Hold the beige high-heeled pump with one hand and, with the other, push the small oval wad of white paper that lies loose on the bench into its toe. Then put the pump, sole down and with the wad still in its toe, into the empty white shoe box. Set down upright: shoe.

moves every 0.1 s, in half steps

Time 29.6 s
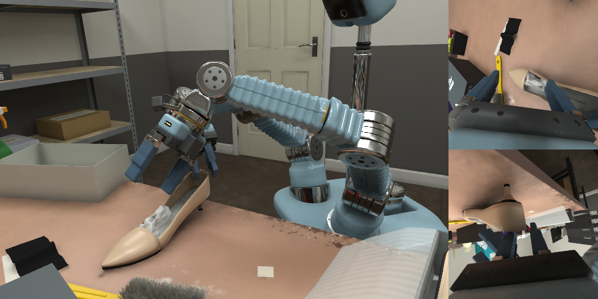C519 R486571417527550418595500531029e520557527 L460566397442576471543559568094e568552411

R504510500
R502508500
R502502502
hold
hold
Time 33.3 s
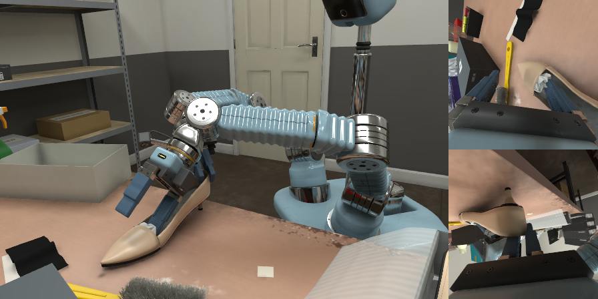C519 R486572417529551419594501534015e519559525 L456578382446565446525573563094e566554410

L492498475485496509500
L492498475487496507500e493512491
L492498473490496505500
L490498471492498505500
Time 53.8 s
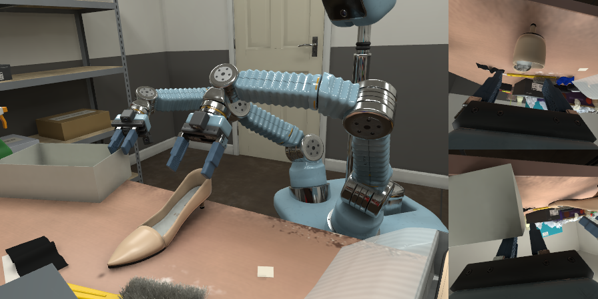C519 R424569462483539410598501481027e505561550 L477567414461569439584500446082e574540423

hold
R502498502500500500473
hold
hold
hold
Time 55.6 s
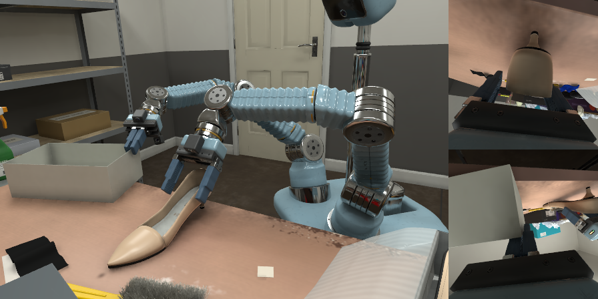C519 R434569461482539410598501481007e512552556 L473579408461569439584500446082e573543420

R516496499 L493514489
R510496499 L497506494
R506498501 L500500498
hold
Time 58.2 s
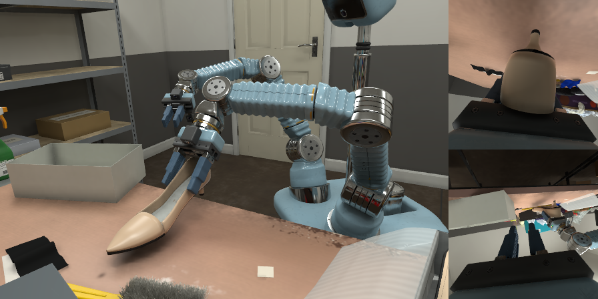C519 R457560497482539410598501481024e540533585 L472573407461569439584500446056e572543420

R545504558
R529502539
R514500519
hold
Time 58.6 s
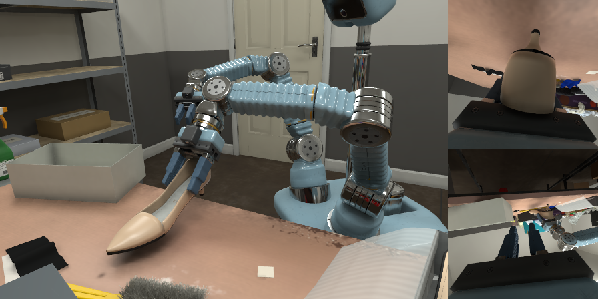C519 R464561506482539410598501481024e548531589 L472573407461569439584500446056e572543420

hold
hold
L500494502
L498492504500502500500
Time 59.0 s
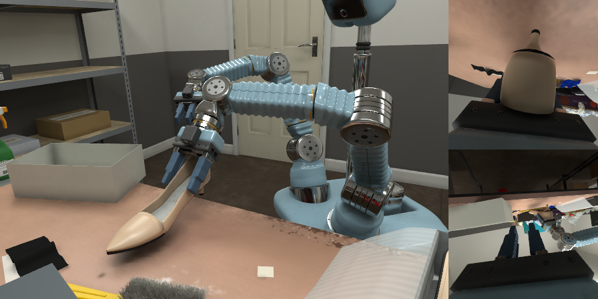C519 R463561506483539410598501481024e548531589 L472573407461569439584500446056e571543420

L495490508
L493490509498504500500
R502498502 L491490511498506502500
L489488511
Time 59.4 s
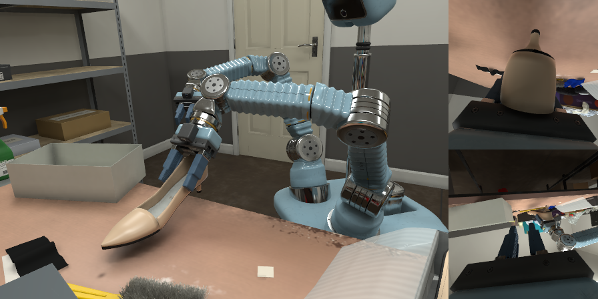C519 R463561506483539410598501481024e548531589 L470572409459569440582500443056e570544420

L487486513500506502500
L485486515498506500500
L485484515498508500500
L483484517500508502500
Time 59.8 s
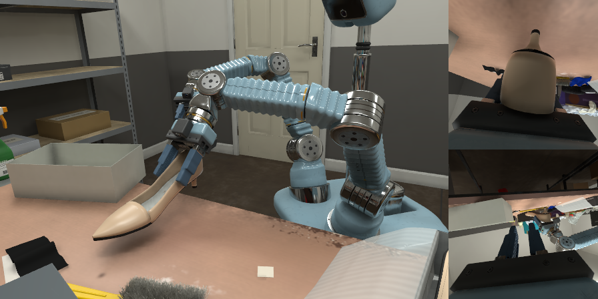C519 R463561506483539410598501481024e548531589 L466570411456569442579500439056e567545420

L478480520500510502500
L476480522498510502500
L476478524498512502500
L474478524498512502500
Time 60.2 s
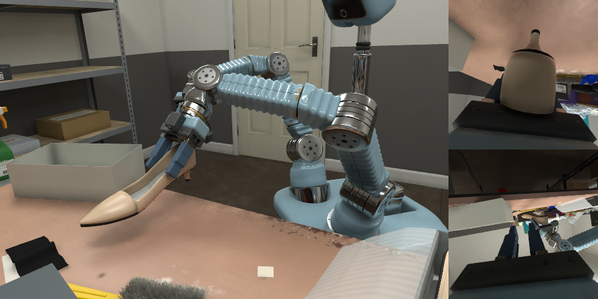C519 R463561506483539410598501481024e548531589 L461566416451568446574500433056e563546421

L472476526498512502500
L472476528498512502500
L474476528500512502500
L474476526498512502500
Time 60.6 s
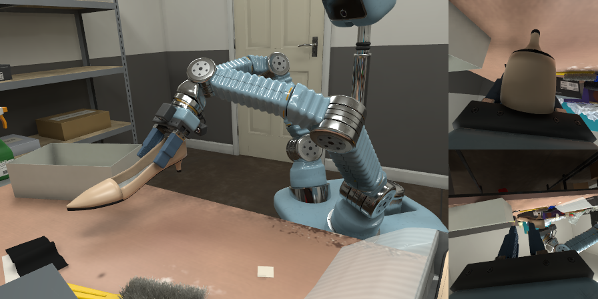C519 R463561506483539410598501481024e548531589 L455562421447568450568500427056e558547424

L474478526498512504500
L472478526498512504500
L474476526498512504500
L474478526498512504500
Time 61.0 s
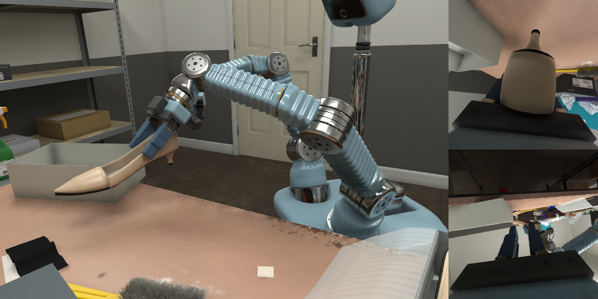C519 R463561506483539410598501481024e548531589 L449559427441567454562500421056e553548426

L474478528498512504500
L474480526498512504500
L474482526498512504500
L476480526498512504500
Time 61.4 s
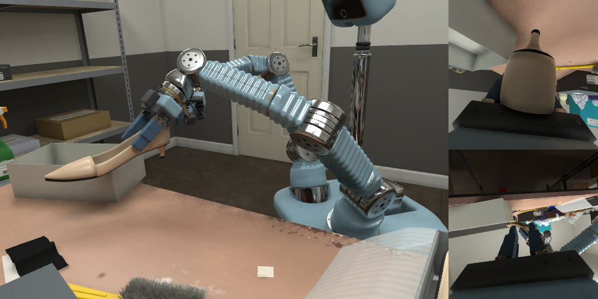C519 R463561506483539410598501481024e548531589 L443556432436565459555500416056e549549429

L476482526498512504500
L476484526498512506500
L474486526498512506500
L474486526498512504500
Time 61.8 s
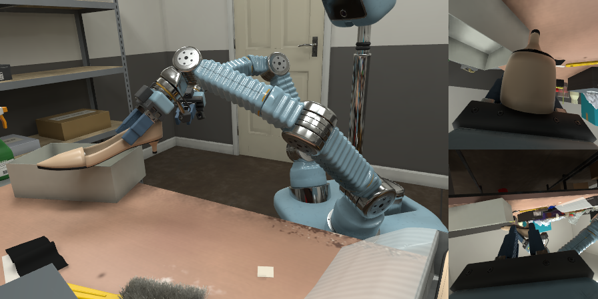C519 R463561506483539410598501481024e548531589 L437553437431563464547500412056e545551432

L474488526498512504500
L476488526498512504500
L476492526498512506500
L476492526498512506500
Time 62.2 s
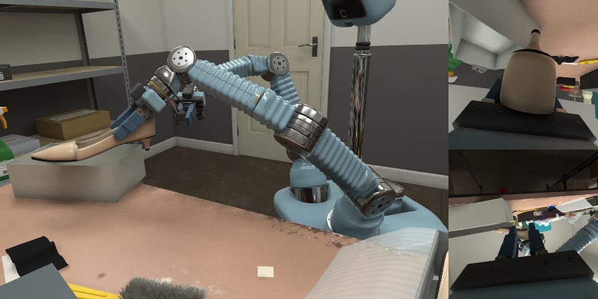C519 R463561506483539410598501481024e548531589 L431552442427561469539500408056e541552436

L476492526498512504500
L476492526498512504500
L476494526500512504500
L476494526500512504500
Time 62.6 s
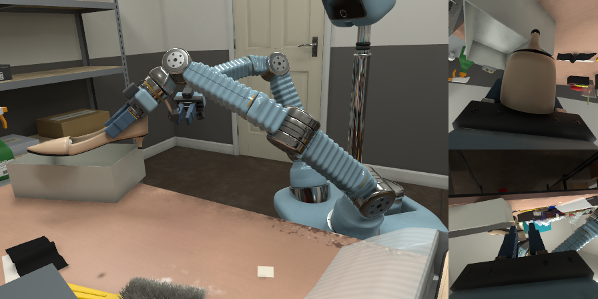C519 R463561506483539410598501481024e548531589 L425552448424559475531500405056e538554439

L476494524499512506500
L476494524498512506500
L478496522498512504500
L480496522500510504500
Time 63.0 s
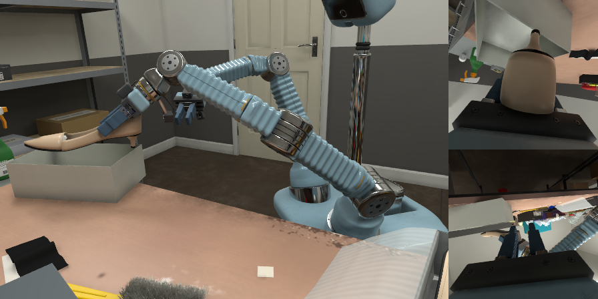C519 R463561506483539410598501481024e548531589 L420552453420557481522500403056e534556442

L480496520500510504500
L483494517500508504500
L485494515500508504500
L489494515500506504500
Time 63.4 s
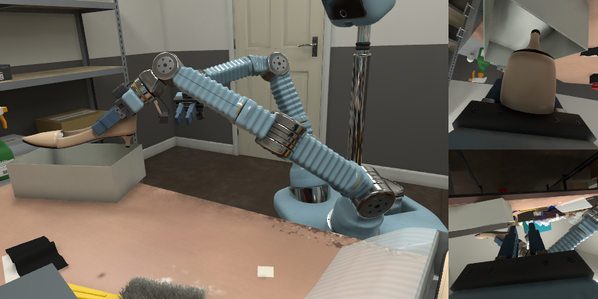C519 R463561506483539410598501481024e548531589 L416552456418556486516500401056e531558446

L491494511500506502500
L491494511500504502500
L491496509500504504500
L493494507500504504500
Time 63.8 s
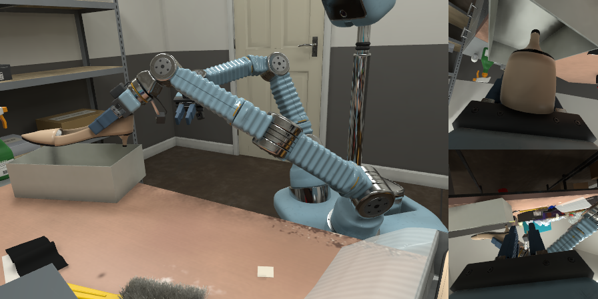C519 R463561506483539410598501481024e548531589 L414552459417555489513500401056e530559449

L496496504
L498494504500502502500
hold
hold
hold
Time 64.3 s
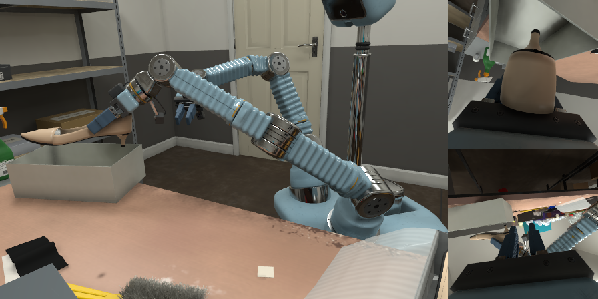C519 R463561506483539410598501481024e548531589 L413551459417555490512500401056e529560450

L502498500
L502500500500500500500
L500504500
L498506500500500498500
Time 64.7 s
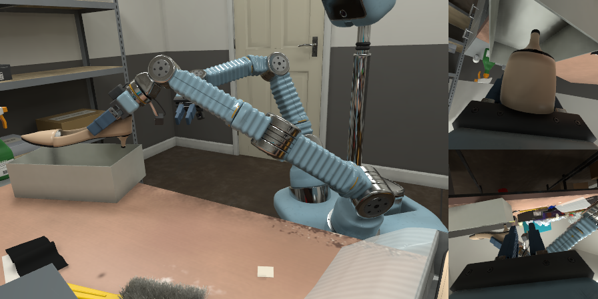C519 R463561506483539410598501481024e548531589 L413553459417555490512500401056e529560449

L496510500500500498500
L496514500500500498500
L496518498500500498500
L496518498500500496500
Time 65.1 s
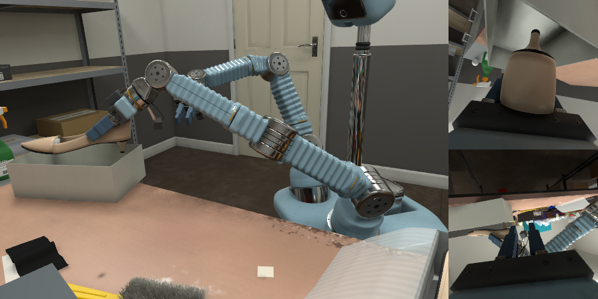C519 R463561506483539410598501481024e548531589 L411557459419558490512500401056e528562450

L494520498500500496500
L494520499500500496500
L494520498500500496500
L496520500
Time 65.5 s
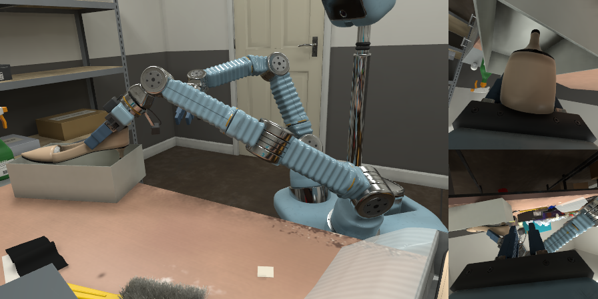C519 R463561506483539410598501481024e548531589 L410562459421561491512500401056e526564452

L498522500500500498500
L498522498500500496500
L498522500500500496500
L500522500502500496500
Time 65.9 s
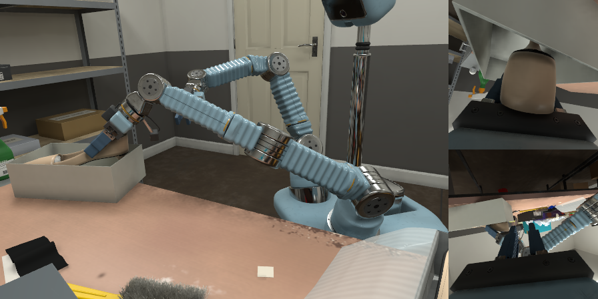C519 R463561506483539410598501481024e548531589 L409568459423563491512500401056e525566451

L500522498
L500520500500500496500
L500520500
L502518500500500498500
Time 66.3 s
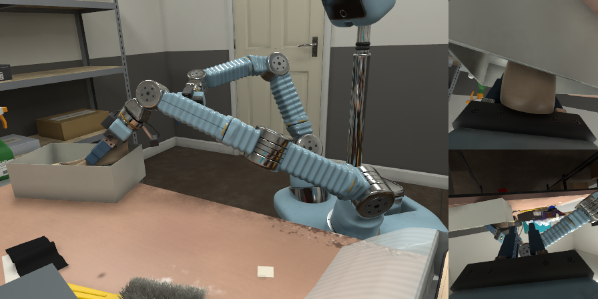C519 R463561506483539410598501481024e548531589 L408573459425565491512500401056e524567450

L502516496500500498500
L502514500
L502514502500500498500
L502512500
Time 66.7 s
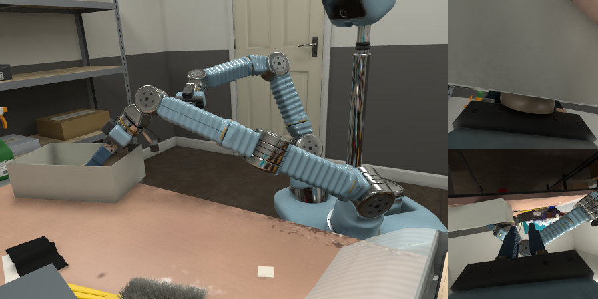C519 R463561506483539410598501481024e548531589 L408577459426567491512500401056e524569448

L502510498
L500506498500500500500
L502504500
L502502502
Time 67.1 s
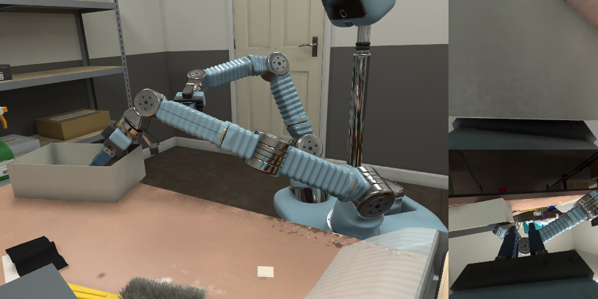C519 R463561506483539410598501481024e548531589 L408579459427568491512500401056e524569447

L502500498
hold
L502498500
L502498500500500498500
